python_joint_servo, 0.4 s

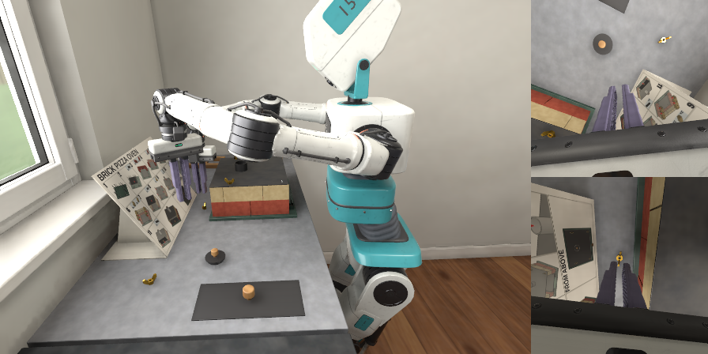R joints 100 -2 -108 41 -69 86 129, 597 -37 83, 0 0 -100, -100 -2 0, 11. L joints 109 32 -98 72 104 -97 -8, 548 214 180, 0 0 -100, 75 66 0, 11. Torso joints 355. Base. Camera 211 901 521, 14 -92 -37, -99 -14 -3
right.servo_j([1.743, -0.027, -1.888, 0.708, -1.212, 1.502, 2.246])
right.gripper.move(0.011)
left.servo_j([1.900, 0.565, -1.703, 1.265, 1.822, -1.700, -0.148])
left.gripper.move(0.011)
torso.move(0.355)
base.move(0.000, 0.000, 0.000)

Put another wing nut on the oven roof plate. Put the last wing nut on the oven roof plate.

right.servo_j([1.733, -0.022, -1.892, 0.721, -1.218, 1.485, 2.252])
left.servo_j([1.853, 0.626, -1.742, 1.201, 1.779, -1.651, 0.318])
